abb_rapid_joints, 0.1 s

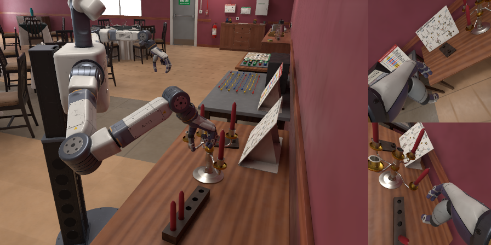R joints -5 65 24 114 74 -79 -1, 463 -447 296, 1 0 -100, 97 26 1, 46, tips 15 16 125, 24 78 125, 6 78 126, -10 40 66, -21 39 60. L joints 39 105 -32 120 106 -54 -5, 430 400 373, 0 0 -100, -91 42 0, 55, tips 15 -12 125, 24 -82 125, 6 -82 126, -10 -40 66, -21 -39 59. Torso joints 719. Base. Camera 222 -1291 769, 19 90 -40, 98 -20 2
T_ROB_R: MoveAbsJ [-4.5,65.3,24.3,113.7,74.0,-78.7,-1.3], vmax, fine, tool0;
T_ROB_R: g_MoveTo 46.5;
T_ROB_R: Set_thumb [14.9,16.4,124.7];
T_ROB_R: Set_index [23.7,77.7,125.3];
T_ROB_R: Set_middle [6.5,77.9,125.5];
T_ROB_R: Set_ring [-9.6,40.2,65.6];
T_ROB_R: Set_little [-21.0,38.8,59.8];
T_ROB_L: MoveAbsJ [38.6,104.6,-32.0,119.9,106.2,-53.7,-4.5], vmax, fine, tool0;
T_ROB_L: g_MoveTo 55.3;
T_ROB_L: Set_thumb [14.7,-12.1,124.7];
T_ROB_L: Set_index [24.1,-82.2,125.4];
T_ROB_L: Set_middle [6.4,-82.4,125.6];
T_ROB_L: Set_ring [-10.2,-40.4,66.0];
T_ROB_L: Set_little [-21.2,-39.4,59.2];
Set_torso [719.4];
Set_base [0.0,0.0,0.0];

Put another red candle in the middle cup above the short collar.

T_ROB_R: MoveAbsJ [-14.5,57.6,34.7,114.5,72.1,-80.2,-9.3], vmax, fine, tool0;
T_ROB_R: Set_thumb [15.0,16.1,124.7];
T_ROB_R: Set_ring [-9.6,40.2,64.8];
T_ROB_R: Set_little [-20.7,38.7,59.9];
T_ROB_L: MoveAbsJ [38.5,104.5,-31.9,119.8,106.2,-53.8,-4.5], vmax, fine, tool0;
T_ROB_L: Set_thumb [14.6,-12.1,124.8];
T_ROB_L: Set_ring [-10.3,-40.3,66.0];
T_ROB_L: Set_little [-21.6,-39.4,58.5];
Set_base [0.0,-0.1,0.0];
